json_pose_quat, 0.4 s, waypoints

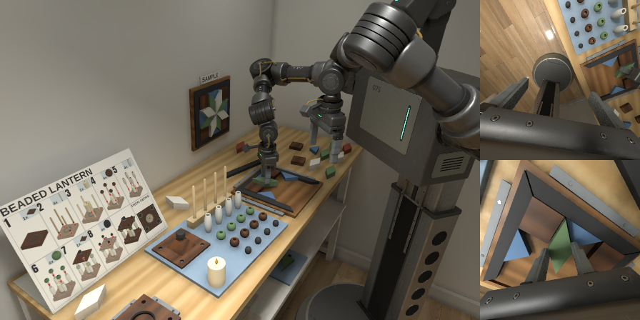R 347 -351 49, -1 0 -100, -10 -100 0, 41. L 317 -19 333, 0 0 -100, 0 -100 0, 110. Base. Camera 838 773 779, -28 -84 -47, -95 31 3
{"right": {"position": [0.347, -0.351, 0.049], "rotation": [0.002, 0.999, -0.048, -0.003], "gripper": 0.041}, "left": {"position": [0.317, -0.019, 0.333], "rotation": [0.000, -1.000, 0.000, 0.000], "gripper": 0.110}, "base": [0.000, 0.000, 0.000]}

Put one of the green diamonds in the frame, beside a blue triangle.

{"right": {"position": [0.347, -0.351, 0.038], "rotation": [0.000, 0.999, -0.048, 0.001], "gripper": 0.031}, "left": {"position": [0.316, -0.019, 0.333]}}
